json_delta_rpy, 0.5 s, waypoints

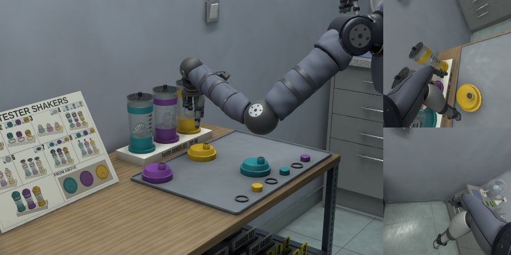R 588 -31 449, 0 0 -100, 100 0 0, 96, tips 15 -12 123, 21 106 124, 4 106 125, -13 107 122, -28 104 102. L 424 568 136, 0 0 -100, -96 28 0, 96, tips 15 12 123, 24 -104 125, 6 -106 126, -10 -40 66, -22 -39 59. Base. Camera -1439 1007 738, 93 -21 -31, -22 -98 0

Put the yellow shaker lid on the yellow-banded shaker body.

{"right": {"position": {"x": 0.4, "y": -0.2, "z": -0.2}}, "left": {"position": {"x": -12.2, "y": -9.5, "z": -49.1}, "rotation": {"roll": 0.0, "pitch": 0.1, "yaw": -3.2}, "thumb": {"thumb_x": 0.1, "thumb_y": 0.2, "thumb_z": 0.4}, "index": {"index_x": 0.2, "index_y": -2.1, "index_z": -0.2}, "middle": {"middle_x": -0.1, "middle_y": -0.2, "middle_z": 0.0}, "ring": {"ring_x": 0.0, "ring_y": -0.1, "ring_z": -0.2}, "little": {"little_x": 0.2, "little_y": 0.0, "little_z": 0.1}}, "base": {"forward": 0.1, "left": 0.0, "turn_left": 0.0}}
